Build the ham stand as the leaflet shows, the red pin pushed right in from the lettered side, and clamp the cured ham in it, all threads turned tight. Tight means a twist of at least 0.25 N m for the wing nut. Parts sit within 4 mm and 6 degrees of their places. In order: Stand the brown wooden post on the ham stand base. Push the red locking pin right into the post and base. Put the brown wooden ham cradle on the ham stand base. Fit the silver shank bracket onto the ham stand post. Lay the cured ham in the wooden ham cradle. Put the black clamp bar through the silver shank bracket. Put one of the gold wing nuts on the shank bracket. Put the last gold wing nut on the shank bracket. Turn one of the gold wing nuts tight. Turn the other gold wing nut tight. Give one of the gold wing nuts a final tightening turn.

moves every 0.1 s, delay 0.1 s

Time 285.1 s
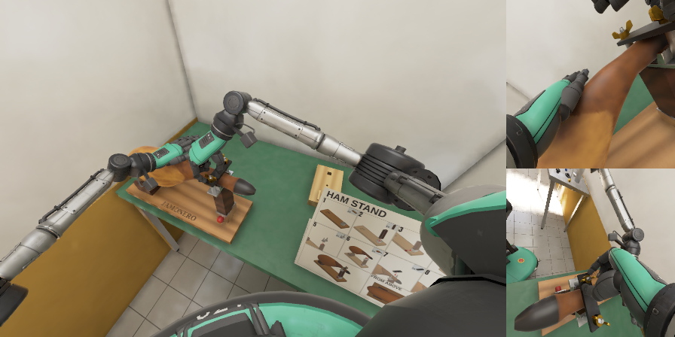C548 R469604338500600500408500460012t515528625i515565625m506544574r490540566l479539560e561569311 L443626369531588535443547433028t552394573i527356597m504347602r482355598l460377586e402578258 E484548

R499501502500503500500t500504500i500497500 Lt499500501
R499501503500518499500t501506499i501495499
R500501503499533499500t501515496i502486496m500500498r500500498l500500498 Lt499500500
R500501502500541500500t500504499i500497499m500500501r500500501l501500500 Lt500501501
R499501502500543500500t501508498i501493498m500500498r500500498l500500498
R499501503500544500500t504512496i502488496m500500497r500500497l501500497
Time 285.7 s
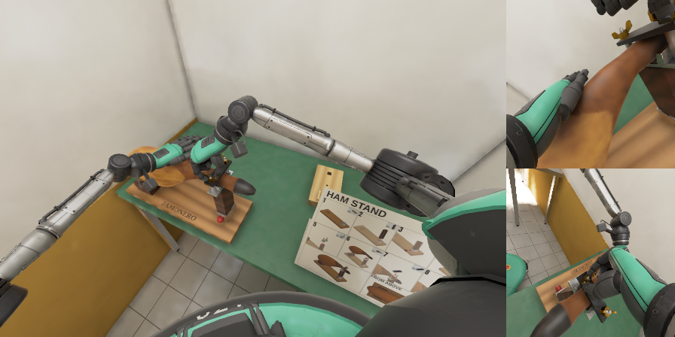C548 R470604337501600500400501505005t513533624i516561625m506544574r490540565l479539559e569572307 L443626369531588535443547433028t550394574i527356597m504347602r482355598l460377586e402578258 E484548

R499501503500544500500t504513496r500500497l501500497
R499501502500543500500m500500497r500500497l501501497
R499501502500540499500t504511497i501489497m500500497r500500497
R499500503500527499500t506511497i501490497m500500497l500500498
Rt507510497i500490497m500500497r500500497l500500498
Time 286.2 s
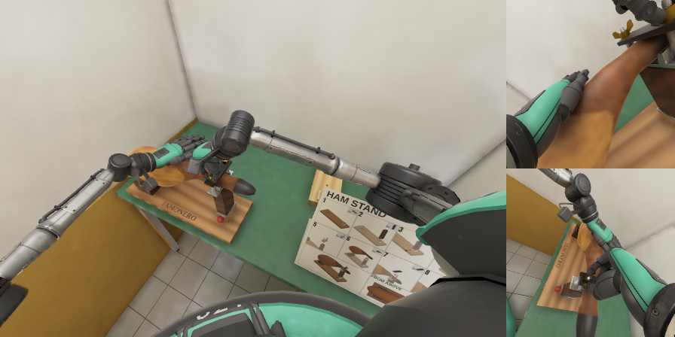C548 R470604337500600499429501570004t511533624i517561625m506544569r490540561l479540555e567577304 L443626369531589534443547433028t551395574i527356597m504347602r482355598l460377586e402578258 E484548

Rt508509498i500492498m500500497l500500498
Rt508508498i499494498m500500497r500501498l500501498
R500501503500502500500t507506499i499496499
R500501503500510500500t506504499i499497499r500502500l500501500
R500501502500518499500t506503500i500498500m500500502r500501501l500500501
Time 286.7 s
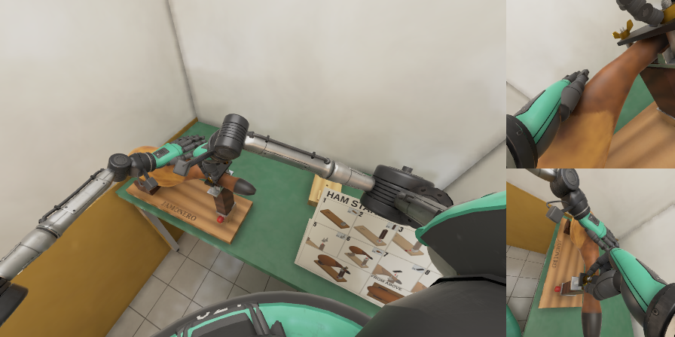C548 R469604337500600500433500574005t511533624i516561625m507544564r490541558l479541552e566578304 L443626369531589534443546433028t551395574i527356597m504347602r482355598l460377586e402578258 E484548

R500501502500523499500i500499500m500500503r500500502l500500503
R501501502500524499500t505502500m500500504r500499503l500499503e485504500
R501501502500524499500t505502500m500500504r500499503l501499503 Lt501500500
R501501503500524499500r500500503
R501501502499524499500t507500500i499499499m500500503l500500502
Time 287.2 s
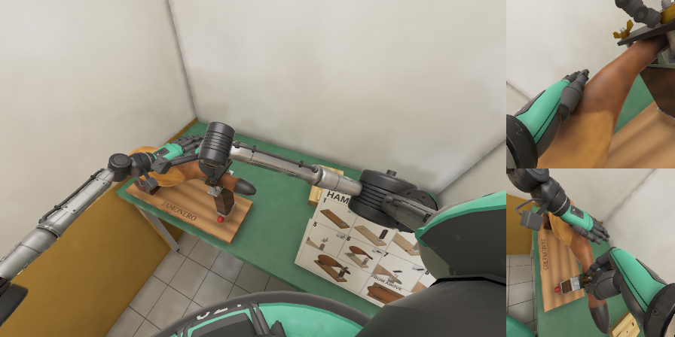C548 R470604337500600500467500594005t508533624i517561626m507544569r491541561l479540556e558580304 L443626369531589534443546433028t552395574i527356597m504347602r482355598l460377586e403578258 E484548

R502501502499523499500r500500502
R502501502500515499500m500500502 Lt498500500
Rt508502501i498497500
Rt509506499i499493498m500500499r499500499
Rt509510498i499490497m500500497r499500497l501501498 Lt499500501
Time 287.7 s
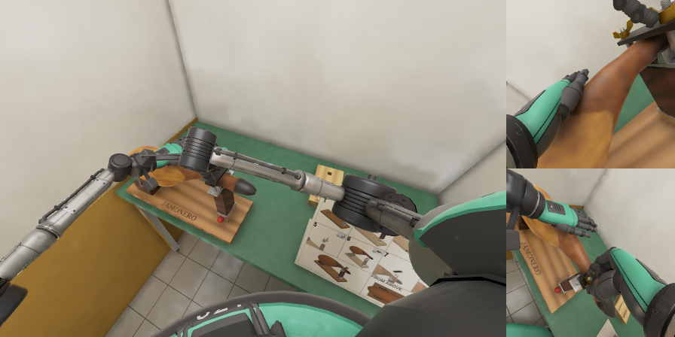C548 R470604337500600500490500600005t506533623i518561626m507544572r491541564l478540557e553582303 L443626369531589535443547433027t550394573i527356597m504347602r482355598l460377586e403578257 E484548

R502501502499498499500t509508498i499491497r500500498
R502501503499481499500t509505500i499495498m500500499l501500499
R501501503499462499500t509499501i498500499m500500503r500500502l501499502
R501501503499452500500t508495501i499504500m500500505r500499503l500498503e538486506
R500500503499452501500t505495501i498504500m500499504r500499503l500499503
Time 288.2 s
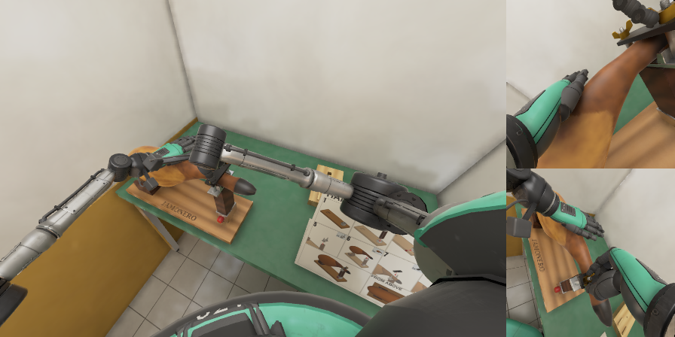C548 R470604338501600500457501590005t511533624i516562625m507544571r490541563l479540557e563579304 L443626369531589535442546433027t549394573i527356597m504347602r482355598l460377586e402578258 E484548

R498493504500468501500t504495501i499504501m500500502r500500502 Lt500501501
R497486503t501498500r500500502l500500501
R498483502i500501500
R499485502i500499500
R499491503t499500500
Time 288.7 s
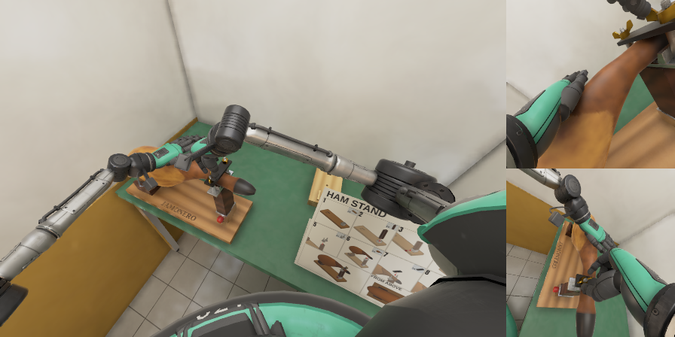C548 R470599338501600500427500569012t516528624i515566626m507543574r490540566l479539559e567574307 L443626369531588535443547433027t548394574i527356597m504347602r482355598l460377586e402578258 E484548

hold
Lt501500501
hold
R499500502t500498500i500502499 L500515499
R499494503t500492500i500508499 L499510499t501501501
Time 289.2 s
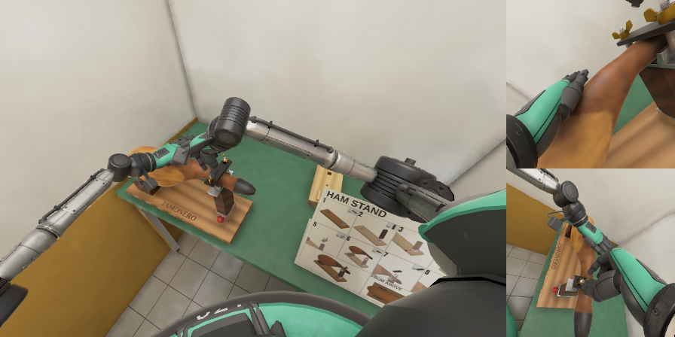C548 R469597338500600500427500569012t515528624i515565626m507543574r490540566l479539559e566574307 L443626369531588535442547433028t551394574i527356597m504347602r482355598l460377586e402578257 E484548

R498485504t500487500i500514500 L499503500
R492474506t500483500i500517500 L498492501t502502501
R484467508t500486500i500514500 L497481501
R472468512t500491500 L493471502t503501500
R463474516 L489467504t503500499
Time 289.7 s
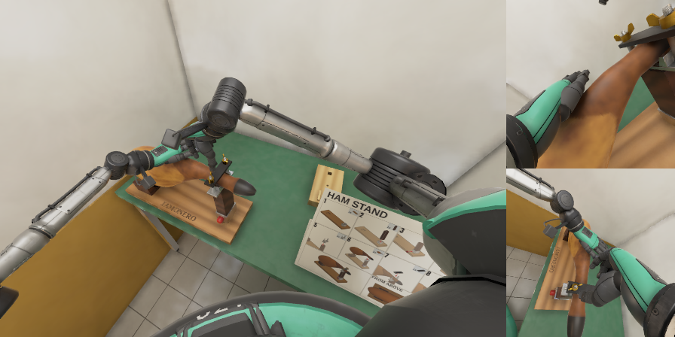C548 R465586339500600500427500569040t515509624i515585625m507544574r490540566l479539559e558569310 L442621368530589535442546433029t552396575i527356597m504347602r482355598l460377586e399575255 E484548

R457481519 L484468507
R455485521500499500500 L482471509t502500500e492484506
R458488520 L480475510
R464490517 L480479509
R474492512 L485484507t501500500
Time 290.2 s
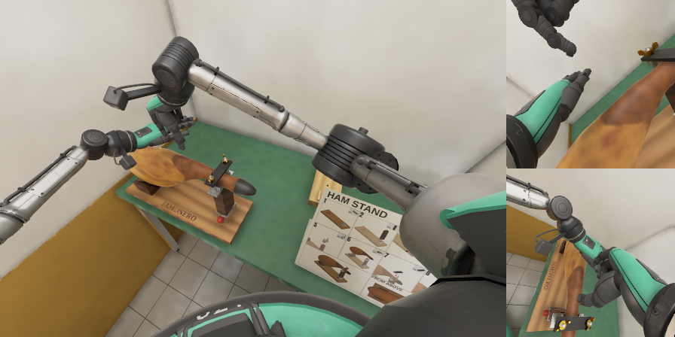C548 R444577350501600499427502568043t515507624i515587625m507544574r490540566l479539559e536559314 L433606372530588535442547433030t556396575i527356597m504347602r482355598l460377586e396568258 E484548

R484495508 L490489504
R493497504 L495494502
hold
R500500500 Lt498499500
hold
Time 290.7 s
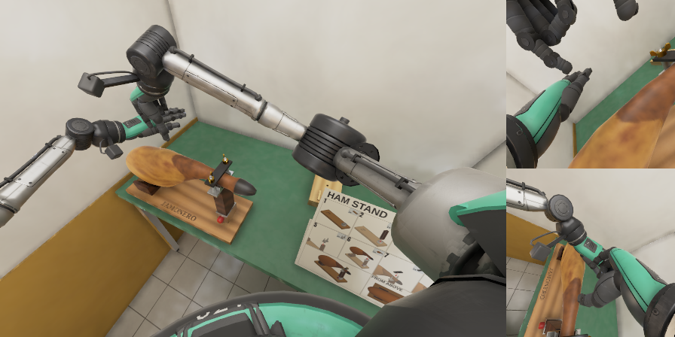C548 R438575353500600499427501568043t515507624i515587625m507544574r490540566l479539559e531557314 L430602374531588535442547434030t557397574i527356597m504347602r482355598l460377586e396567260 E484548

L500500500
Lt501500500
hold
R501499498
R501499497 Lt499500500
R501499498 Lt498499500
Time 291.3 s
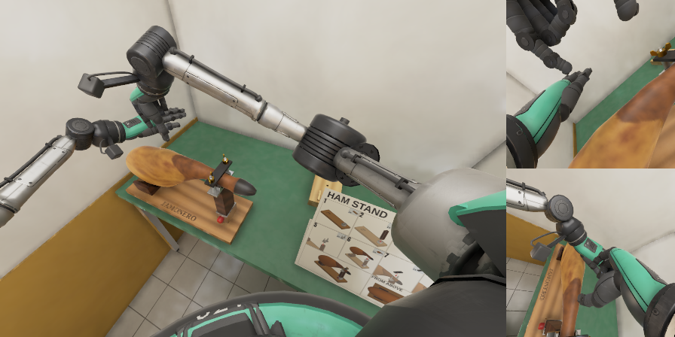C548 R438575352500600499427501568043t515507624i515587625m507544574r490540566l479539559e532557314 L430602374531588535442547433030t557397574i527356597m504347602r482355598l460377586e396567260 E484548

hold
Lt499500500
hold
hold
hold
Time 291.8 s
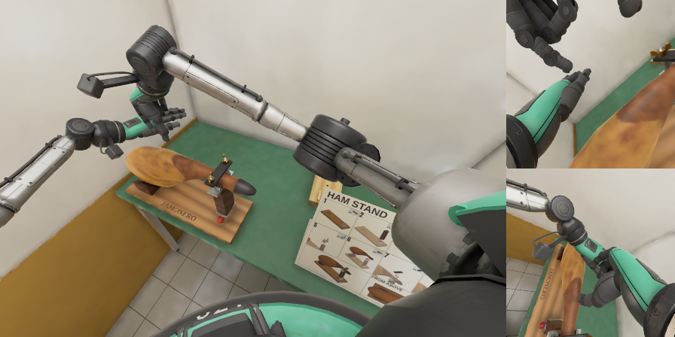C548 R438575352500600499427501568043t515507624i515587625m507544574r490540566l479539559e532557314 L430602374531588535442547433030t556396574i527356597m504347602r482355598l460377586e396567260 E484548

L500500500
Lt500499500
hold
hold
hold
hold
